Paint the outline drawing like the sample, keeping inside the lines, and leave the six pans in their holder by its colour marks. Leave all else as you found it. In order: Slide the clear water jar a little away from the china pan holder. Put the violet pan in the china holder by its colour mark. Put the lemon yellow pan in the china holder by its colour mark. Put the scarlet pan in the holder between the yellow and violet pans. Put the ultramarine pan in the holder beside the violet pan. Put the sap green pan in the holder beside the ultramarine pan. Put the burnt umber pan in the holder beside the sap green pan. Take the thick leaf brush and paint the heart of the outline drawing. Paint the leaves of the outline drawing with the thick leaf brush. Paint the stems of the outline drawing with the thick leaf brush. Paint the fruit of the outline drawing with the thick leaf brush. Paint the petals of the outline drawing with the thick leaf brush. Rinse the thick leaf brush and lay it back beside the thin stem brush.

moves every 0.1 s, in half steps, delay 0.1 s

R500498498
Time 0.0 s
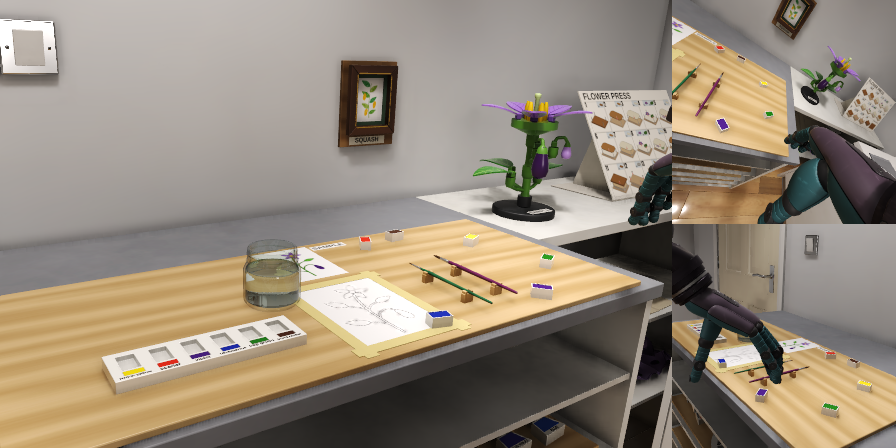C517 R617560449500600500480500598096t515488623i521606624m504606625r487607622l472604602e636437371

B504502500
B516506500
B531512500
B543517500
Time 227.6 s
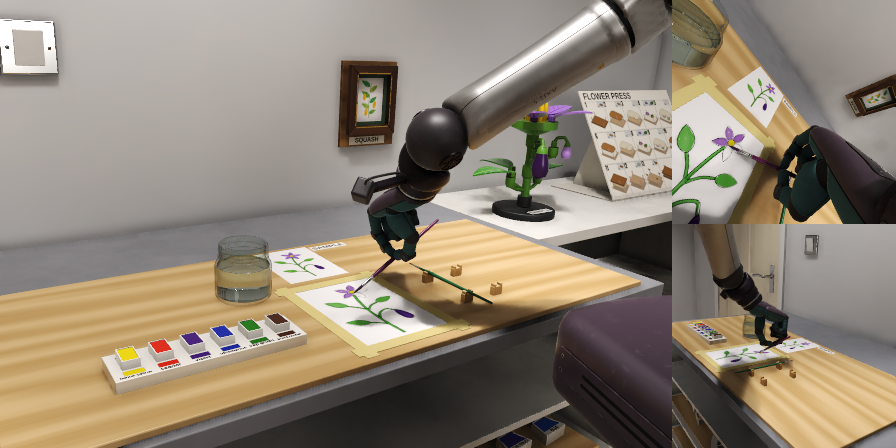C517 R527581465523596516449498586000t517537606i519553609m507544565r490542558l479540553e604479432

R509500484
R513498485
R517498487
R520498489
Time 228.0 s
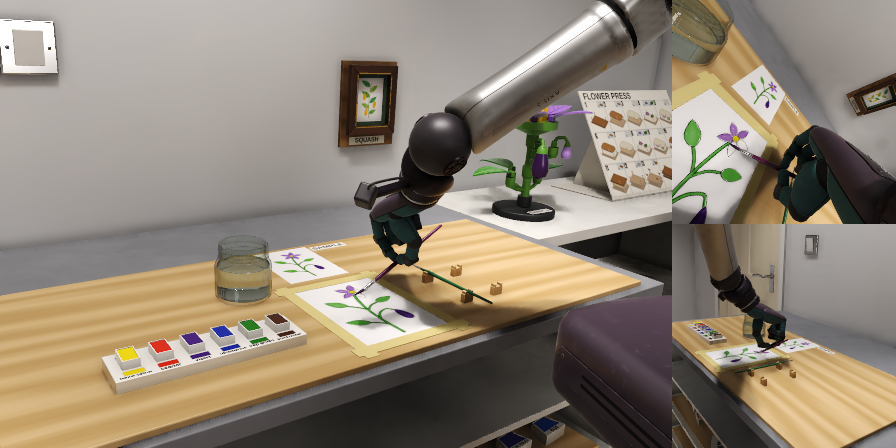C517 R528581463523596516449498586000t517537606i519553609m507544565r490542558l479540553e604478431

R520498493e516498497
R512498502e512504502
R504500512
R495500516
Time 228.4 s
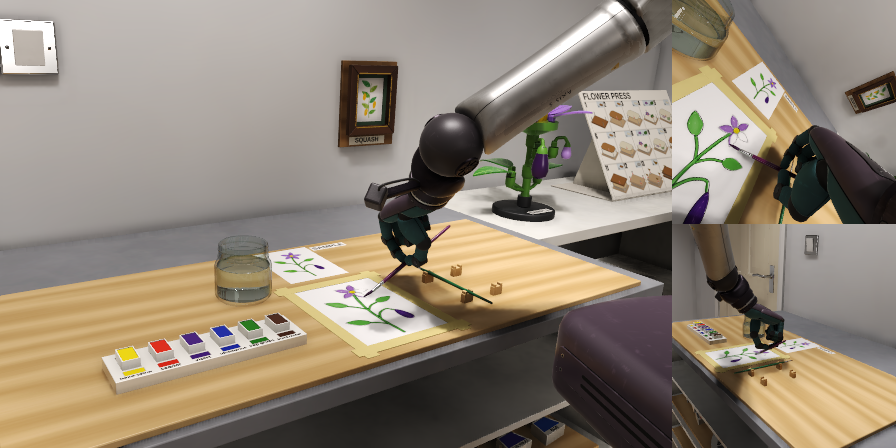C517 R531581463523596516449498586000t517537606i519553609m507544565r490542558l479540553e607478431

R493500514
R490498512
R486498509
R488498502
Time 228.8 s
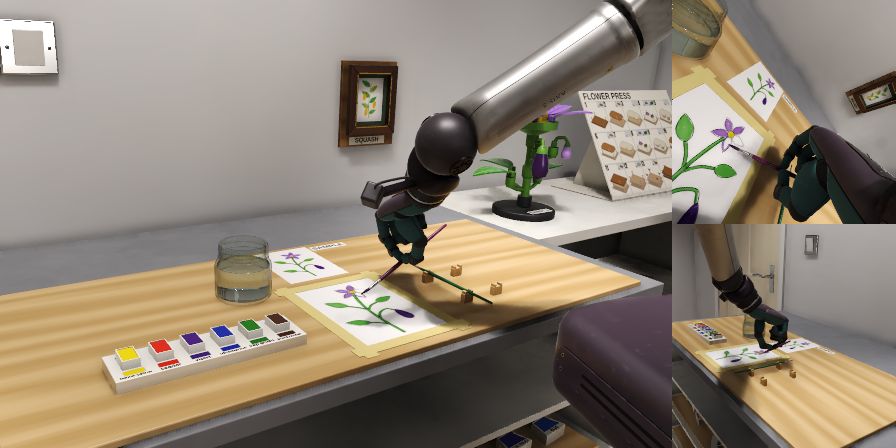C517 R529582466523596516449498586000t517537606i519553609m507544565r490542558l479540553e605479432

R492498496
R498498488
R503498486
R507498486
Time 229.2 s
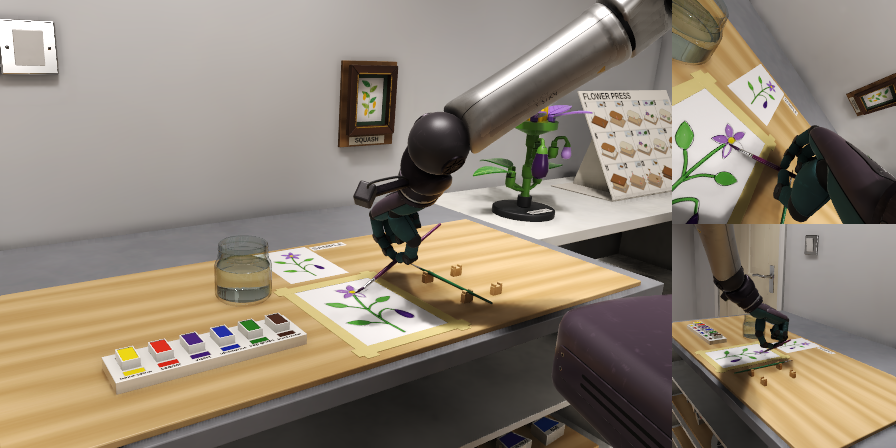C517 R528581465523596516449498586000t517537606i519553609m507544565r490542558l479540553e604479432

R511498486
R516498489
R520498491
R512498504
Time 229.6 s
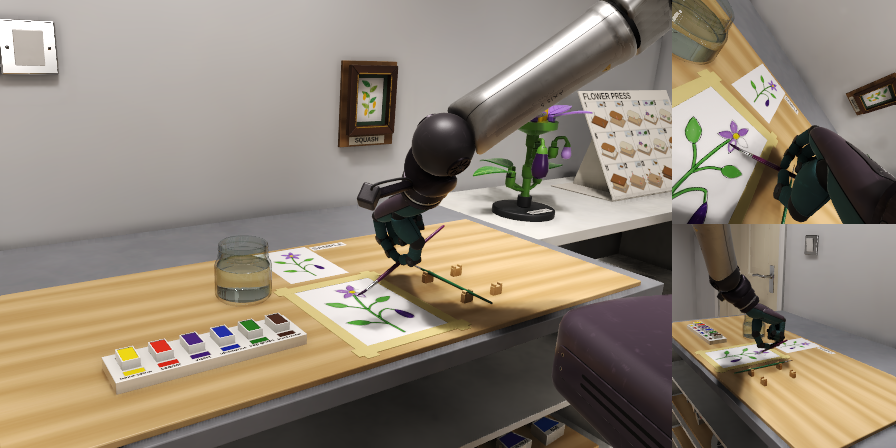C517 R530581463523596516448498586000t517537606i519553609m507544565r490542558l479540553e606478431

R501498514
R489500518
R483500513
R488498500
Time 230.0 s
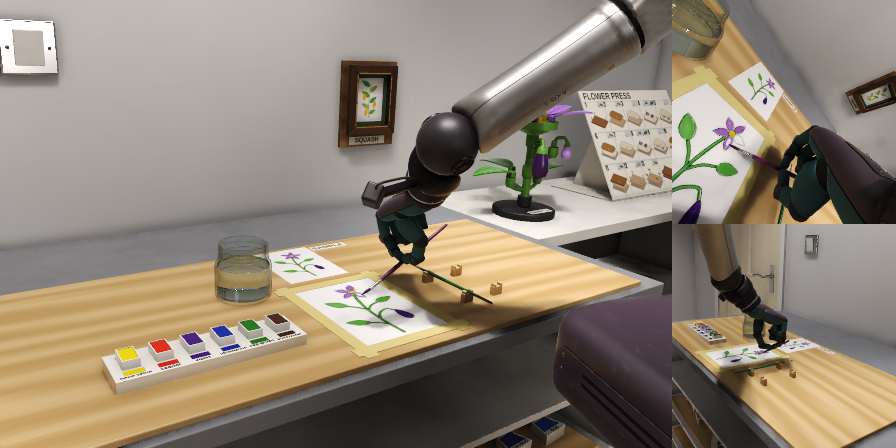C517 R529581465523596516449498586000t517537606i519553609m507544565r490542558l479540553e605478432

R501498486
R513498481e508498496
R519498485e514498497
R512498498e510502500
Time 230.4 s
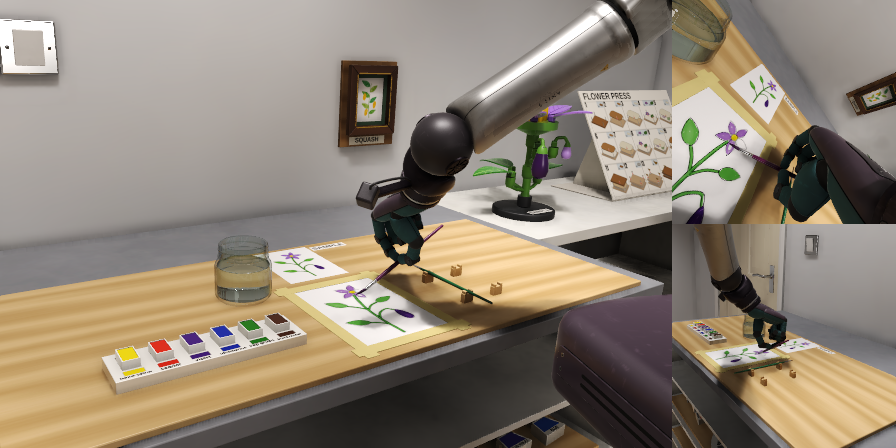C517 R529581464523596516449498586000t517537606i519553609m507544565r490542558l479540553e605478431

R500498512
R490500512
R490498504
R500498492
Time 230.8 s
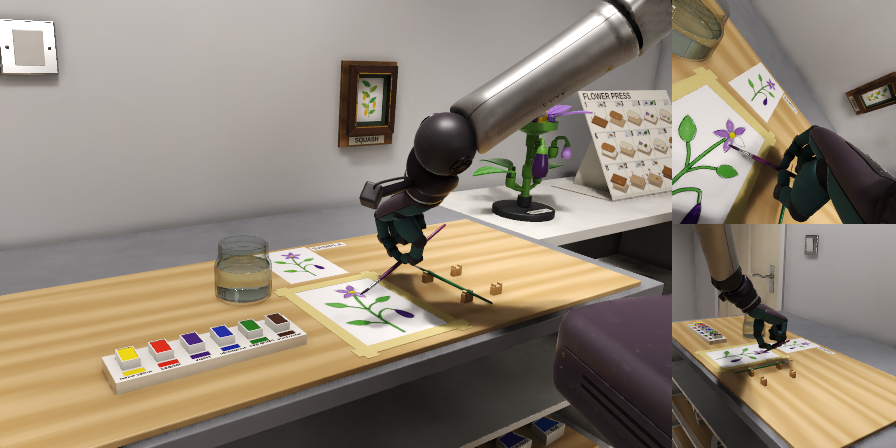C517 R529582465523596516449498586000t517537606i519553609m507544565r490542558l479540553e605479432

R510498488
R506498496
R498498508
R492490510
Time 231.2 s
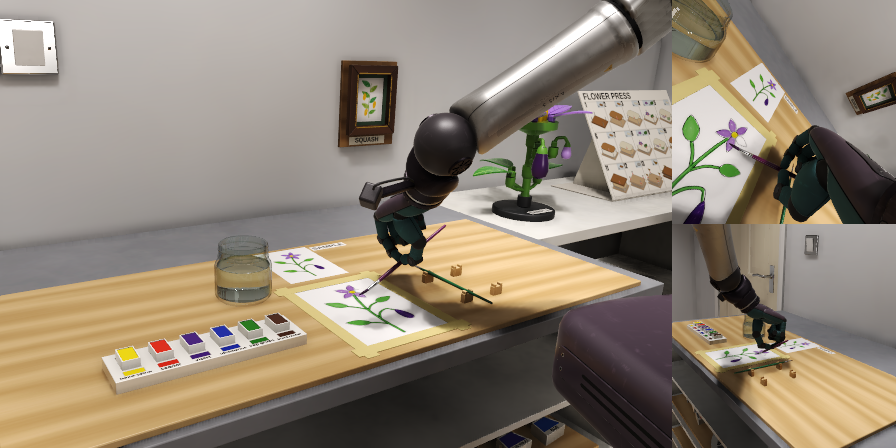C517 R529581464523596516448498586000t517537606i519553609m507544565r490542558l479540553e605478431

R494484504
R496484504
R498490508
R500496510
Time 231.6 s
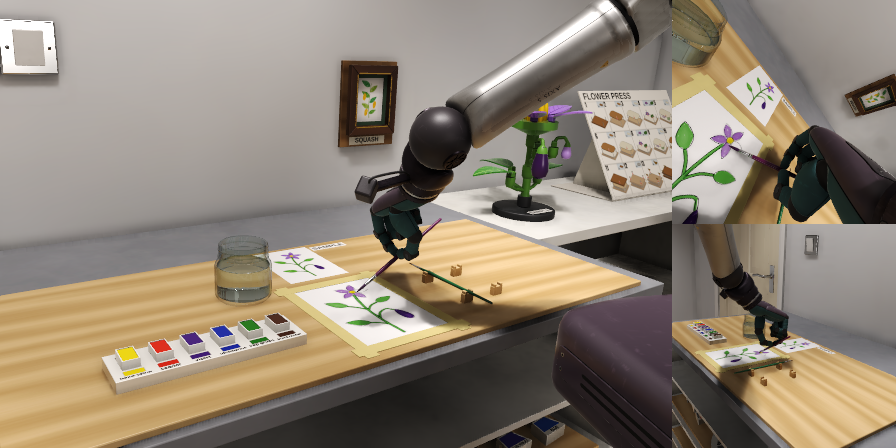C517 R528579466523596516449498586000t517537606i519553609m507544565r490542558l479540553e605478431

hold
hold
hold
R502504498
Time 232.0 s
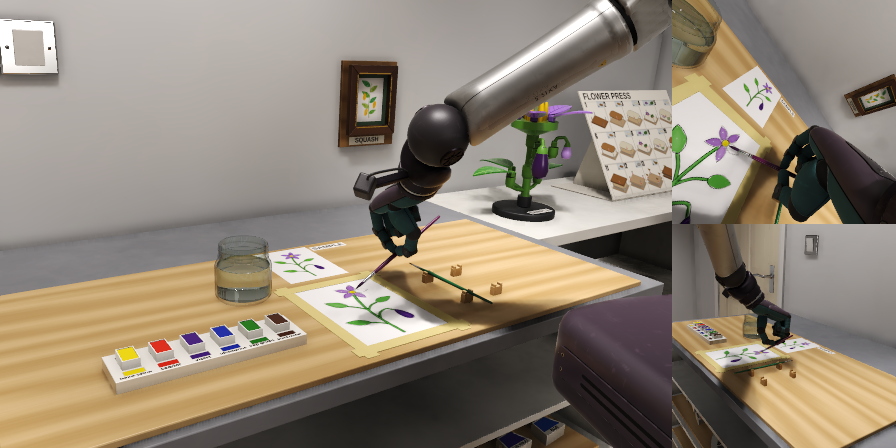C517 R528579467523596516449498586000t517537606i519553609m507544565r490542558l479540553e605478431

R502508498
R504512498
R506510498
R508506498
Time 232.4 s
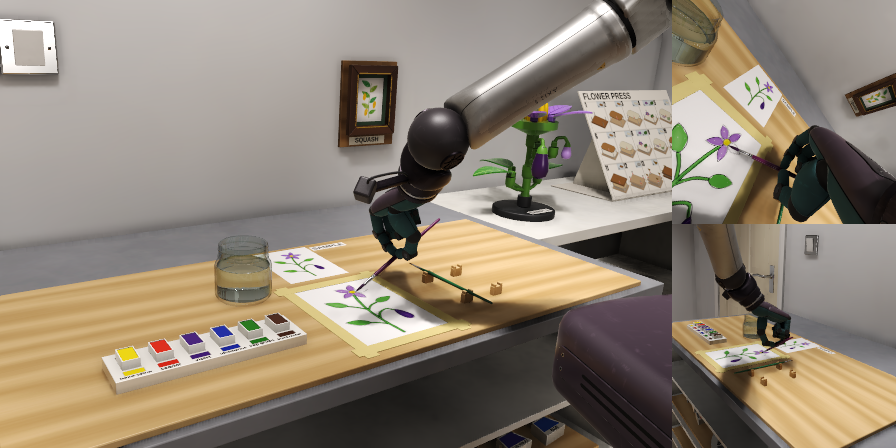C517 R528581467523596516449498586000t517537606i519553609m507544565r490542558l479540553e604479432

R508500498
R512498500
R516498505e514502499
R518498509e516504501
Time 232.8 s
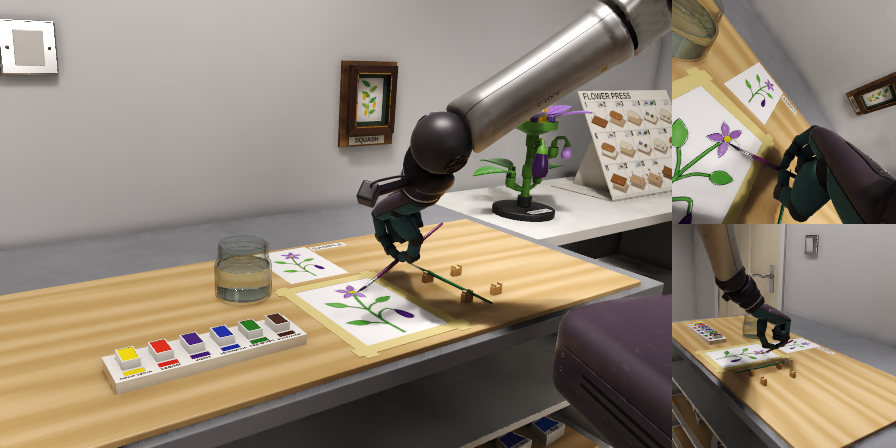C517 R529581467523596516449498586000t517537606i519553609m507544565r490542558l479540553e605479432

R515498513
R513498513
R510498510
R500498506
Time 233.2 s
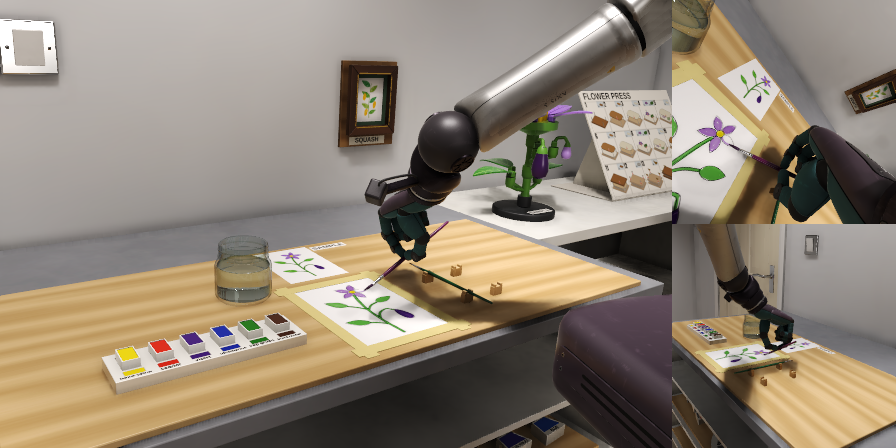C517 R532581469523596516449498586000t517537606i519553609m507544565r490542558l479540553e608479432

R488498502
R482500495
R482500493
R486498489
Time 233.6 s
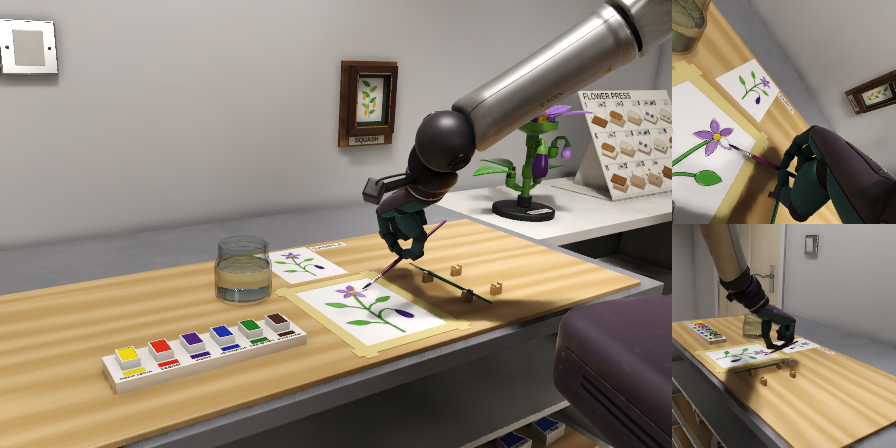C517 R530581470523596516448498586000t517537606i519553609m507544565r490542558l479540553e606479432

R491498486
R497498484
R505498486
R512498494
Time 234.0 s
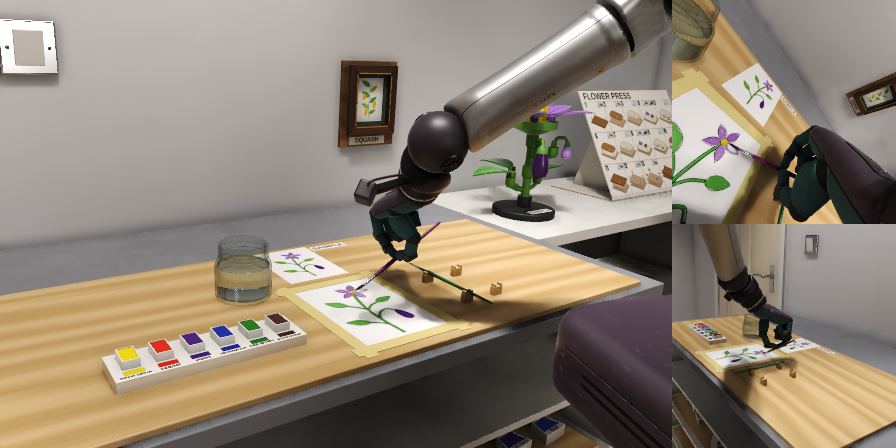C517 R528581468523596516449498586000t517537606i519553609m507544565r490542558l479540553e604479432

R520498503
R522500511
R519500515
R508498512
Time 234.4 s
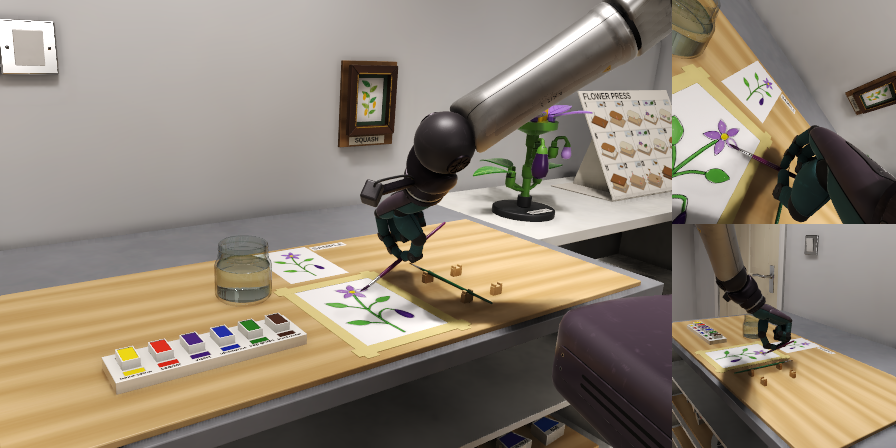C517 R530581468523596516449498586000t517537606i519553609m507544565r490542558l479540553e606479432

R492498504
R484498495e488510508
R482498489
R489498486
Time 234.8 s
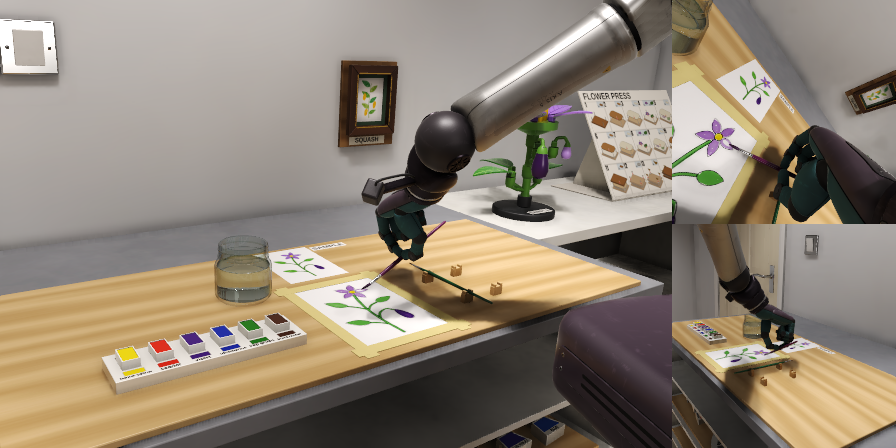C517 R529582469523596516448498586000t517537606i519553609m507544565r490542558l479540553e606479432

R497498484
R506498490
R514498501
R518500511
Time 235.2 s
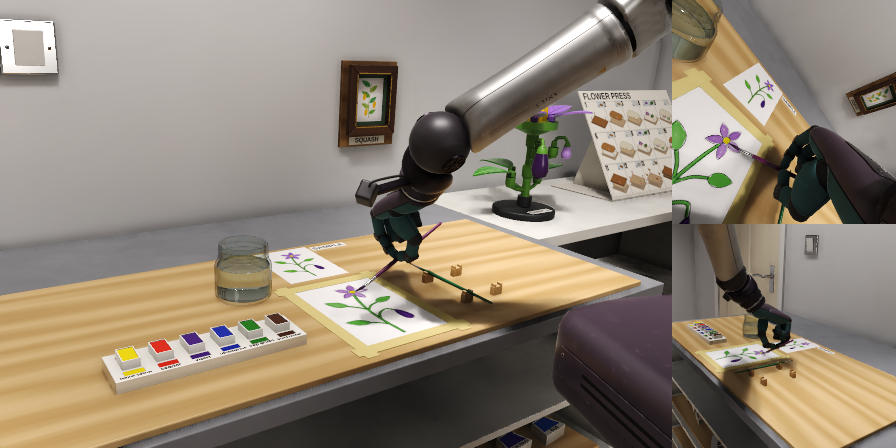C517 R529581467523596516449498586000t517537606i519553609m507544565r490542558l479540553e606479432

R517500513
R506498506
R490498498
R484498491
